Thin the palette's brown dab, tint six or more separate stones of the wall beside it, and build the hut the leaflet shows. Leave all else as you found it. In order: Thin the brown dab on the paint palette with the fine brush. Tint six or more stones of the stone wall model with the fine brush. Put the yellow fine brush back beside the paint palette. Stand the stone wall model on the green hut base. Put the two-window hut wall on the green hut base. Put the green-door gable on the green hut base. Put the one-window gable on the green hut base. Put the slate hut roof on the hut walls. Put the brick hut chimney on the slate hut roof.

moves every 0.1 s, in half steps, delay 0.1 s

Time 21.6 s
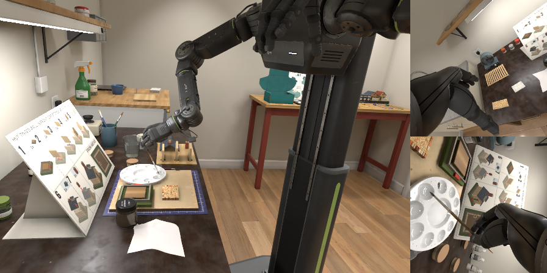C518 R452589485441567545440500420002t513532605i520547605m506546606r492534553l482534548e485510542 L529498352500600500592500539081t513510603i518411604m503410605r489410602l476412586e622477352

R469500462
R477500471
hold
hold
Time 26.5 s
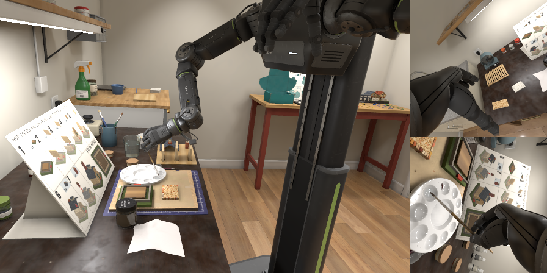C518 R454591486441567545439500421002t513532605i520547605m506546606r492534553l482534548e486511542 L529498351500600500592500539081t513510603i518411604m503410605r489410602l476412586e622477352

R489484492
R479490477
R470496463
R469500462e487502462
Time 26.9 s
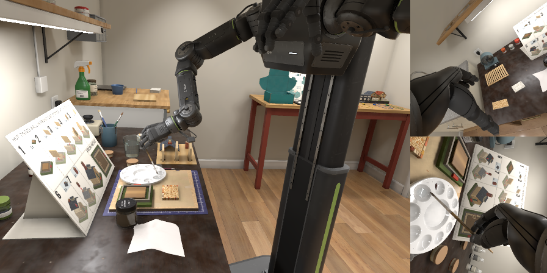C518 R451589484441567545439500421002t513532605i520547605m506546606r492534553l482534548e485510540 L529498352500600500592500539081t513510603i518411604m503410605r489410602l476412586e622477352

R478502471
hold
hold
hold
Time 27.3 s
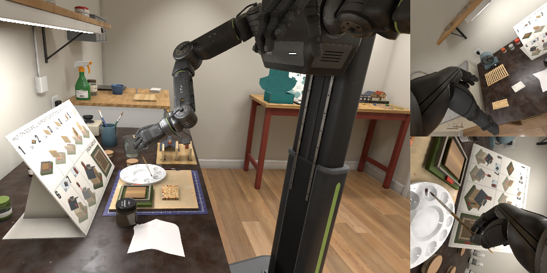C518 R448589480441567545439500421002t513532605i520547605m506546606r492534553l482534548e484511537 L529498351500600500592500539081t513510603i518411604m503410605r489410602l476412586e622477352

hold
hold
hold
hold
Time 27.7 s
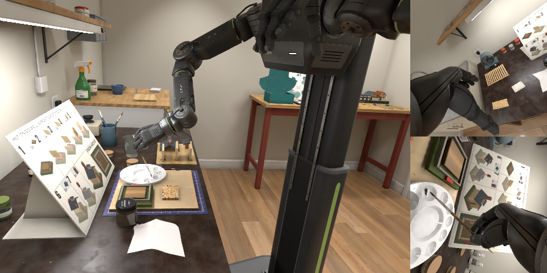C518 R448589480441567545439500421002t513532605i520547605m506546606r492534553l482534548e484511537 L529498351500600500592500539081t513510603i518411604m503410605r489410602l476412586e622477352

hold
hold
R498506505
R497512508500498500500
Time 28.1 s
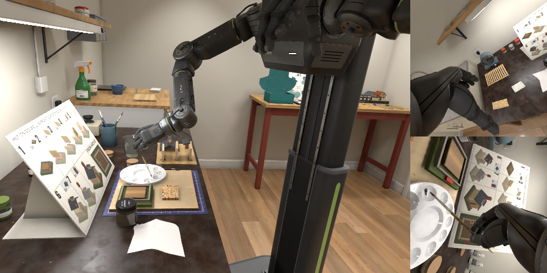C518 R448590480441567545439500421002t513532605i520547605m506546606r492534553l482534548e484511537 L529498351500600500592500539081t513510603i518411604m503410605r489410602l476412586e622477352

R497516508
R500516504
R503510501
R505506497
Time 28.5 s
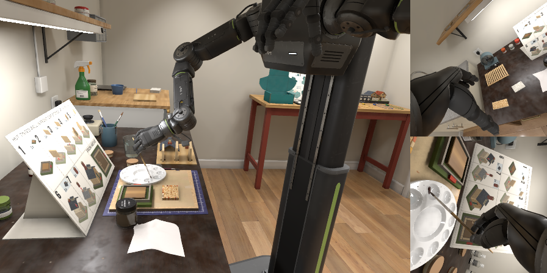C518 R448592480441567545440500420002t513532605i520547605m506546606r492534553l482534548e484512536 L529498351500600500592500539081t513510603i518411604m503410605r489410602l476412586e622477352

R507502492
R507500492
R502498495
R498498501
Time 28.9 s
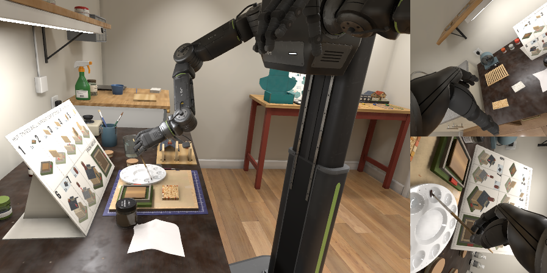C518 R448592479441567545440500420002t513532605i520547605m506546606r492534553l482534548e484512535 L529498351500600500592500539081t513510603i518411604m503410605r489410602l476412586e622477352

R495500507
R495500512
R497500513
R501498511
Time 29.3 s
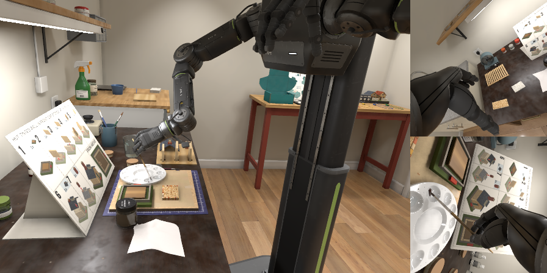C518 R447592480441567545440500420002t513532605i520547605m506546606r492534553l482534548e484512536 L529498351500600500592500539081t513510603i518411604m503410605r489410602l476412586e622477352

R504498503
R504498496
R504494494
R503490496
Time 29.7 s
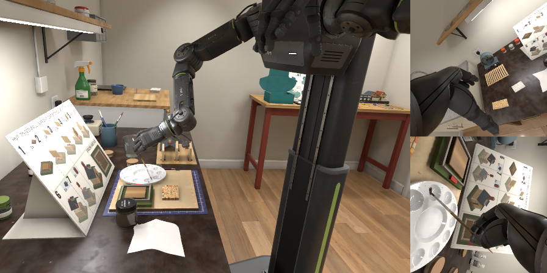C518 R448592480441567545440500420002t513532605i520547605m506546606r492534553l482534548e485512536 L529498351500600500592500539081t513510603i518411604m503410605r489410602l476412586e622477352

R503484501
R503482505
R511484517
R522490529e501488524
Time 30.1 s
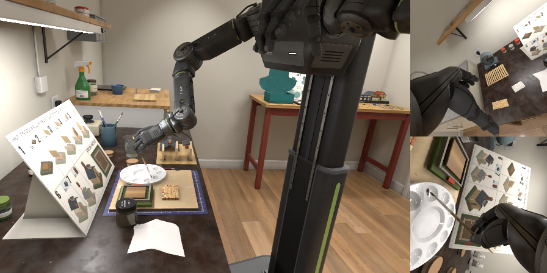C518 R448590480441567545440500420002t513532605i520547605m506546606r492534553l482534548e484511538 L529498351500600500592500539081t513510603i518411604m503410605r489410602l476412586e622477352

R530494541e504490530
R532500542
R521510532
R508520516
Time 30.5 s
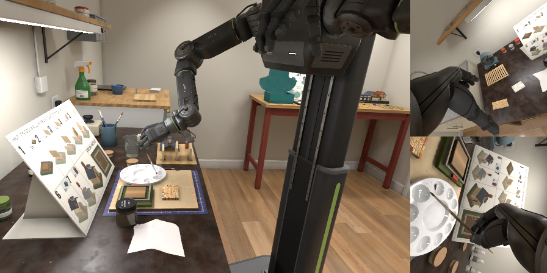C518 R452590486441567545440500420002t513532605i520547605m506546606r492534553l482534548e485510542 L529498352500600500592500539081t513510603i518411604m503410605r489410602l476412586e622477352

R504518504
R505512497
R511504499
R511500504
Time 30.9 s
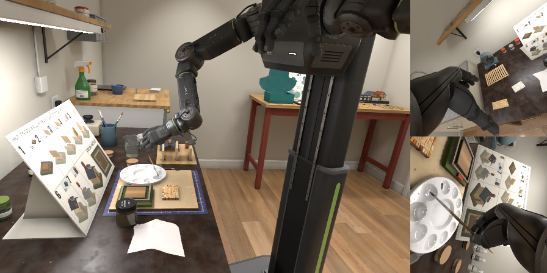C518 R453592486441567545440500420002t513532605i520547605m506546606r492534553l482534548e486511542 L529498351500600500592500539081t513510603i518411604m503410605r489410602l476412586e622477352

R509500509
R503500514
R496500511
R490498507
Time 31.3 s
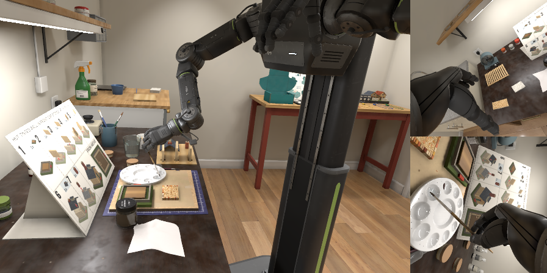C518 R454592487441567545440500420002t513532605i520547605m506546606r492534553l482534548e486511542 L529498352500600500592500539081t513510603i518411604m503410605r489410602l476412586e622477352

R491498500
R493498495
R500500491
R507500492
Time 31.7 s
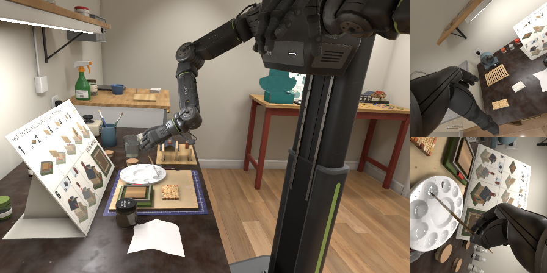C518 R452592487441567545440500420002t513532605i520547605m506546606r492534553l482534548e486511542 L529498352500600500592500539081t513510603i518411604m503410605r489410602l476412586e622477352

R512500496
R513498503
R509498509
R503498514
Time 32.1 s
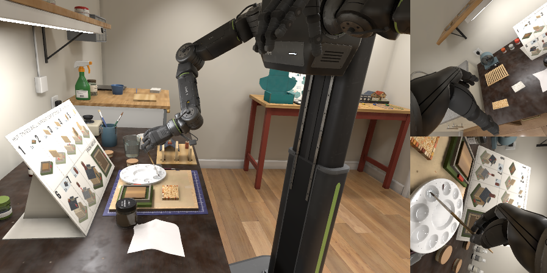C518 R454592486441567545440500420002t513532605i520547605m506546606r492534553l482534548e486512542 L529498351500600500592500539081t513510603i518411604m503410605r489410602l476412586e622477352

R495500512
R490500507
R491500500
R495498494
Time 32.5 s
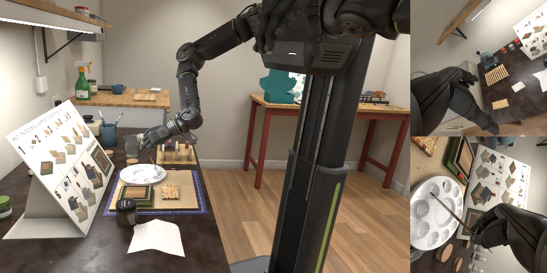C518 R453592487441567545440500420002t513532605i520547605m506546606r492534553l482534548e486511543 L529498352500600500592500539081t513510603i518411604m503410605r489410602l476412586e622477352

R500498491
R507498492e496500488
R510500497e496500493
R513500503e498500496
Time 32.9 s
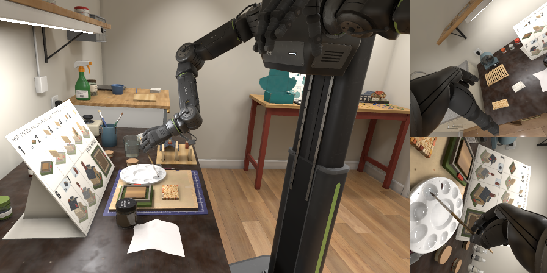C518 R453592486441567545440500420002t513532605i520547605m506546606r492534553l482534548e486511541 L529498351500600500592500539081t513510603i518411604m503410605r489410602l476412586e622477352

R509500509
R504498512
R497494508
R495488503
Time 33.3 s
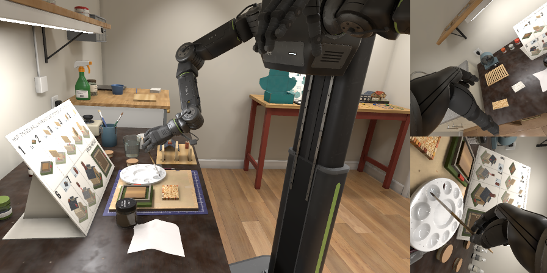C518 R454592487441567545440500420002t513532605i520547605m506546606r492534553l482534548e486511542 L529498352500600500592500539081t513510603i518411604m503410605r489410602l476412586e622477352

R496482500
R497480499
R500480500
R501484502
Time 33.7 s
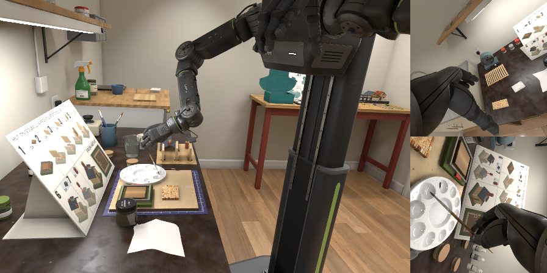C518 R453589487441567545440500420002t513532605i520547605m506546606r492534553l482534548e485510543 L529498351500600500592500539081t513510603i518411604m503410605r489410602l476412586e622477352

hold
R501494502
hold
hold
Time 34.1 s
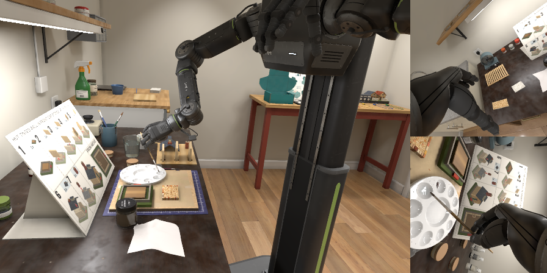C518 R453588487441567545440500420002t513532605i520547605m506546606r492534553l482534548e485509544 L529498352500600500592500539081t513510603i518411604m503410605r489410602l476412586e622477352

hold
R513496487
R527492469
R541494444
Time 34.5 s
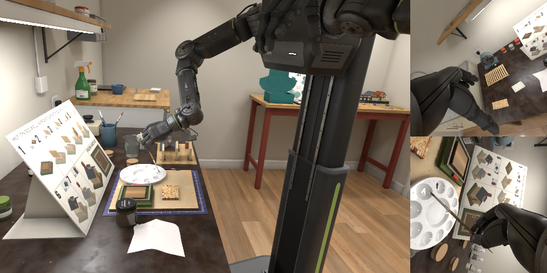C518 R455588485441567545440500420002t513532605i520547605m506546606r492534553l482534548e485510542 L529498352500600500592500539081t513510603i518411604m503410605r489410602l476412586e622477352

R553496422498500501500e541574475
R557498413e585616486
R557498418e614632490
R547498438501502502500e607612486
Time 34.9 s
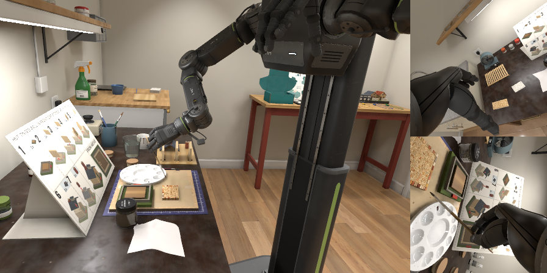C518 R462587473441568544440500420002t513532605i520547605m506546606r492534553l482534548e490518539 L529498351500600500592500539081t513510603i518411604m503410605r489410602l476412586e622477352

R536498455e585580482
R520500474e553548485
hold
R505500497
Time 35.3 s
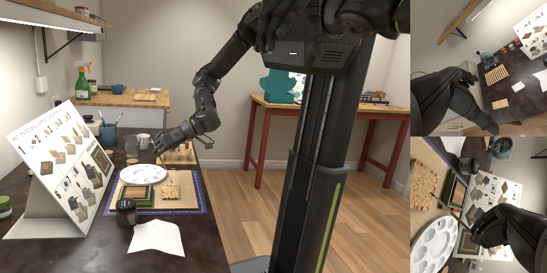C518 R468587465441567545439500421002t513532605i520547605m506546606r492534553l482534548e505534536 L529498351500600500592500539081t513510603i518411604m503410605r489410602l476412586e622477352

hold
hold
hold
R488500520e505500515
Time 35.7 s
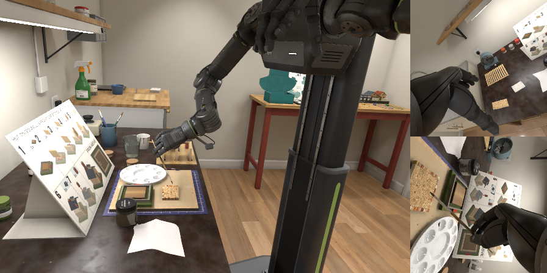C518 R468587465441567545439500420002t513532605i520547605m506546606r492534553l482534548e505534536 L529498351500600500592500539081t513510603i518411604m503410605r489410602l476412586e622477352

R472504539e514498533
R454506564e523496554
R444506580e518486563
R437506592
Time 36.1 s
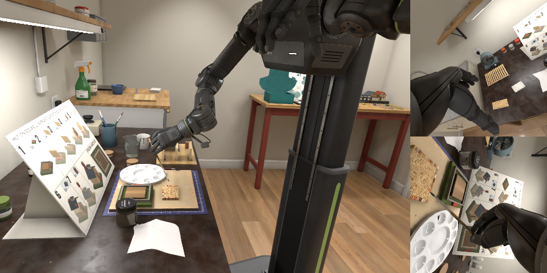C518 R462588473441567545439500420002t513532605i520547605m506546606r492534553l482534548e508534543 L529498351500600500592500539081t513510603i518411604m503410605r489410602l476412586e622477352

R437508592
R448514575
R464520552
R481524530
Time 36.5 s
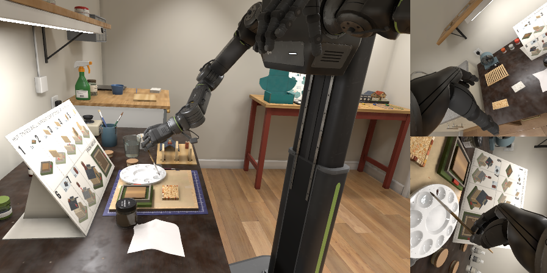C518 R453590485441567545439500420002t513532605i520547605m506546606r492534553l482534548e508530551 L529498352500600500592500539081t513510603i518411604m503410605r489410602l476412586e622477352

R492526515
R499522507
R499516503
R501508502
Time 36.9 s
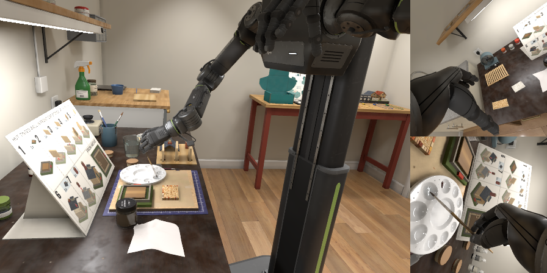C518 R452593486441567545439500420002t513532605i520547605m506546606r492534553l482534548e508530551 L529498351500600500592500539081t513510603i518411604m503410605r489410602l476412586e622477352

hold
hold
hold
R501494502
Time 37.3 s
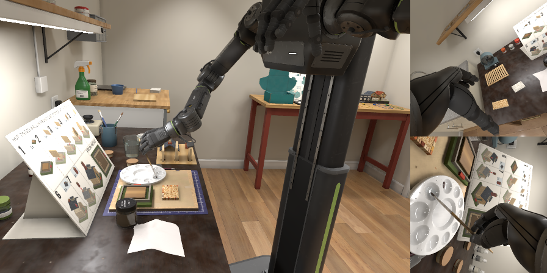C518 R452594486441567545439500420002t513532605i520547605m506546606r492534553l482534548e508530551 L529498352500600500592500539081t513510603i518411604m503410605r489410602l476412586e622477352

R501488502
R501484502
R500482500
R492484488
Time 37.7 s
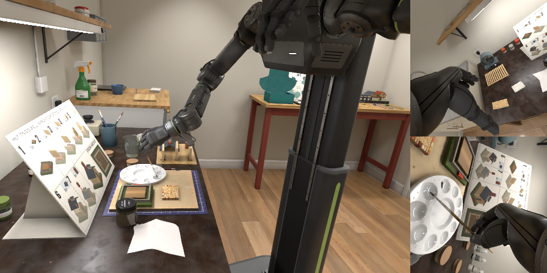C518 R452592486441567545439500420002t513532605i520547605m506546606r492534553l482534548e508530552 L529498352500600500592500539081t513510603i518411604m503410605r489410602l476412586e622477352

R478490475
R470496463
R469500462
R478500471
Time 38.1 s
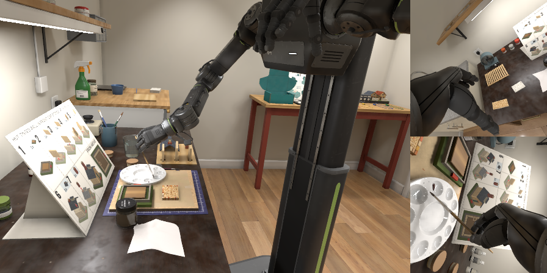C518 R449591482441567545439500420002t513532605i520547605m506546606r492534553l482534548e507530549 L529498352500600500592500539081t513510603i518411604m503410605r489410602l476412586e622477352

hold
hold
hold
hold
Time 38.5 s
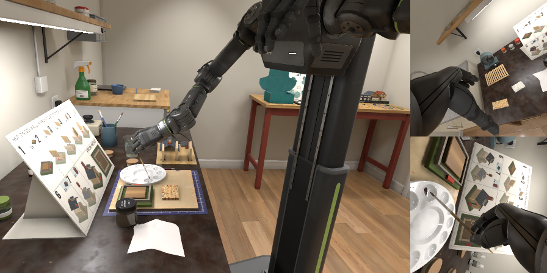C518 R446591479441567545439500420002t513532605i520547605m506546606r492534553l482534548e506531545 L529498351500600500592500539081t513510603i518411604m503410605r489410602l476412586e622477352

hold
hold
R497506504
R495514507
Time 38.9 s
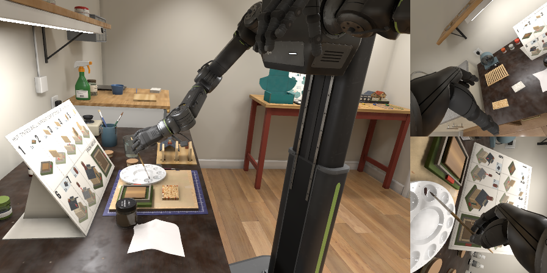C518 R446592479441567545439500420002t513532605i520547605m506546606r492534553l482534548e506531545 L529498351500600500592500539081t513510603i518411604m503410605r489410602l476412586e622477352

R495518507
R498516505e496500496
R501512502
R504506498
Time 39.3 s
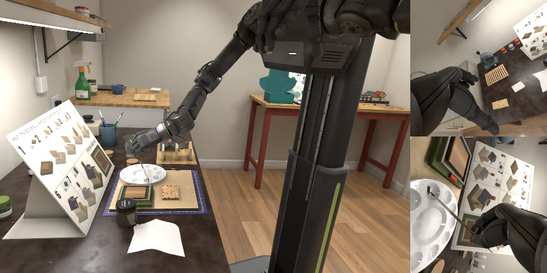C518 R446594480441567545439500420002t513532605i520547605m506546606r492534553l482534548e505532544 L529498352500600500592500539081t513510603i518411604m503410605r489410602l476412586e622477352

R506502495
R507498492
R504498494
R499498498
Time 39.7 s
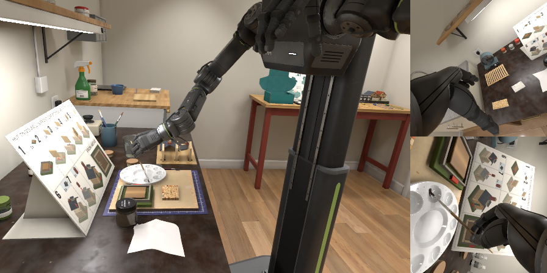C518 R446594479441567545439500420002t513532605i520547605m506546606r492534553l482534548e505532543 L529498351500600500592500539081t513510603i518411604m503410605r489410602l476412586e622477352

R496500506
R495500512
R497500513
hold
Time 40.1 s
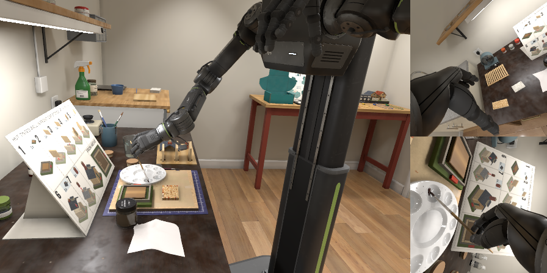C518 R445595479441567545439500420002t513532605i520547605m506546606r492534553l482534548e505532544 L529498351500600500592500539081t513510603i518411604m503410605r489410602l476412586e622477352

R504498503
R505498497
R504494496
R503490496
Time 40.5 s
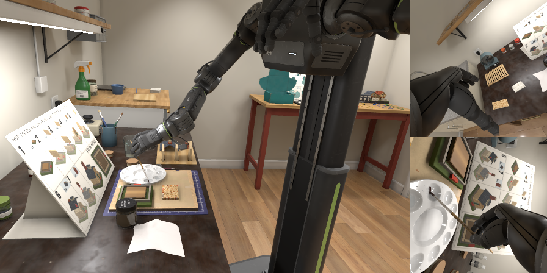C518 R446594479441567545439500420002t513532605i520547605m506546606r492534553l482534548e505532544 L529498351500600500592500539081t513510603i518411604m503410605r489410602l476412586e622477352

R500484500
R503482505
R511484517
R522488529
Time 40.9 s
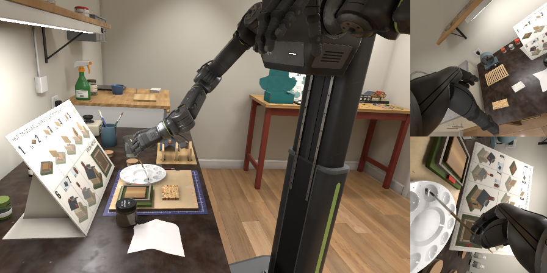C518 R446592479441567545439500420002t513532605i520547605m506546606r492534553l482534548e505531544 L529498351500600500592500539081t513510603i518411604m503410605r489410602l476412586e622477352

R530494541
R531500543
R522512531
R508520516
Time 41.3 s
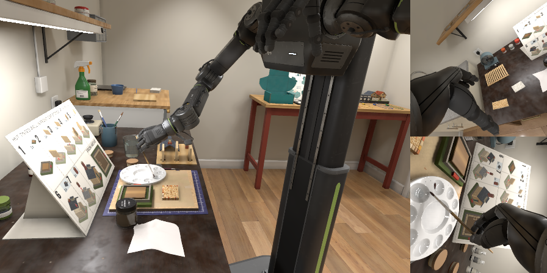C518 R450592485441567545439500420002t513532605i520547605m506546606r492534553l482534548e507530551 L529498352500600500592500539081t513510603i518411604m503410605r489410602l476412586e622477352

R504518504
R505510497
R511504499
R513500503
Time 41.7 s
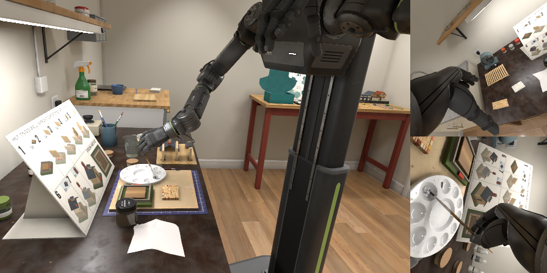C518 R451594486441567545439500420002t513532605i520547605m506546606r492534553l482534548e508531550 L529498351500600500592500539081t513510603i518411604m503410605r489410602l476412586e622477352

R509500509
R503500514
R495500512
R490500507
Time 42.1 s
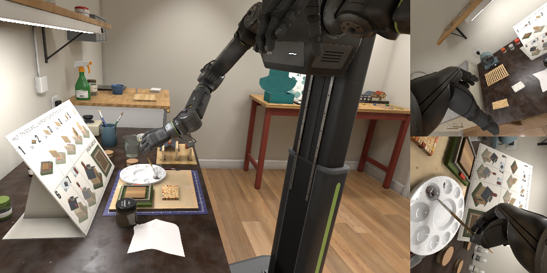C518 R452594487441567545439500420002t513532605i520547605m506546606r492534553l482534548e509530551 L529498352500600500592500539081t513510603i518411604m503410605r489410602l476412586e622477352

R491500500
R493498495
R500498491
R506498490
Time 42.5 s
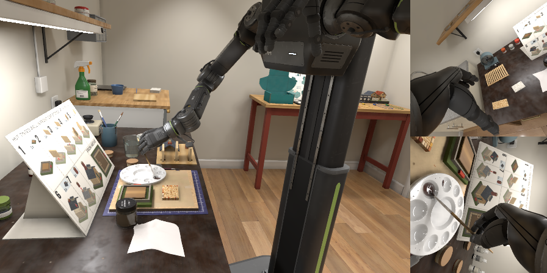C518 R450594486441567545439500420002t513532605i520547605m506546606r492534553l482534548e508531551 L529498351500600500592500539081t513510603i518411604m503410605r489410602l476412586e622477352

R508494498
R505488506
R502482508e492488511
R500480504
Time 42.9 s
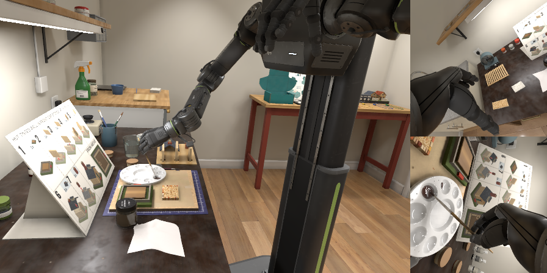C518 R451593486441567545439500420002t513532605i520547605m506546606r492534553l482534548e508530551 L529498351500600500592500539081t513510603i518411604m503410605r489410602l476412586e622477352

R490484489
R479492477
R471498465
R471500461
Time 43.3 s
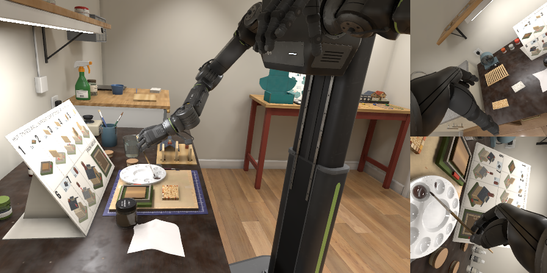C518 R449591483441567545439500420002t513532605i520547605m506546606r492534553l482534548e506530549 L529498352500600500592500539081t513510603i518411604m503410605r489410602l476412586e622477352

R478500471
hold
hold
hold
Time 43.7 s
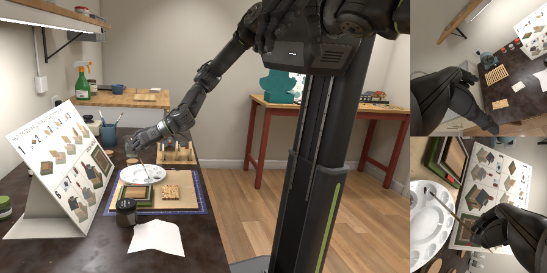C518 R446591479441567545439500420002t513532605i520547605m506546606r492534553l482534548e505531545 L529498351500600500592500539081t513510603i518411604m503410605r489410602l476412586e622477352

hold
hold
hold
hold
